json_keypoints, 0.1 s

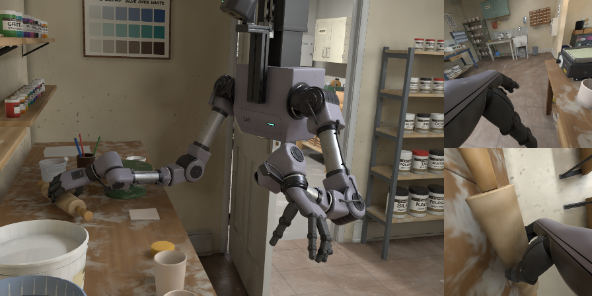R 644 -414 40, 17 -64 -75, 98 3 20, 53, tips 16 13 125, 24 81 125, 5 82 125, -14 78 121, -34 77 109. L 490 540 176, 45 10 -89, 4 -100 -9, 96, tips 15 12 123, 26 -105 124, 5 -106 125, -16 -106 122, -40 -102 103. Base. Camera 1219 1138 605, -63 -74 -22, -77 64 4
{"right": {"points": [624.2, -337.1, 130.1, 608.4, -414.5, 32.6, 680.4, -412.6, 47.1], "thumb": [15.9, 13.1, 124.7], "index": [23.6, 80.9, 125.4], "middle": [5.0, 82.3, 125.2], "ring": [-13.6, 78.4, 121.3], "little": [-34.3, 76.7, 109.2]}, "left": {"points": [436.1, 527.8, 282.9, 492.5, 482.0, 171.1, 487.5, 597.5, 181.6], "thumb": [15.0, 12.0, 123.1], "index": [25.9, -105.5, 124.4], "middle": [5.0, -106.2, 125.3], "ring": [-16.1, -106.4, 121.7], "little": [-39.7, -102.0, 103.2]}, "base": [0.0, 0.0, 0.000]}

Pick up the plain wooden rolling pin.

{"right": {"points": [624.4, -337.2, 177.3, 616.2, -414.6, 81.3, 673.7, -413.1, 93.1], "thumb": [17.8, 53.3, 112.6], "index": [21.6, 58.7, 121.5], "middle": [5.0, 69.5, 123.2], "ring": [-13.7, 73.6, 120.7], "little": [-34.6, 76.5, 109.2]}, "left": {"points": [436.8, 527.4, 283.1, 493.3, 481.6, 171.3, 488.3, 597.0, 181.8], "thumb": [15.0, 11.9, 123.1], "index": [25.9, -105.4, 124.4]}, "base": [0.0, -0.1, 0.000]}
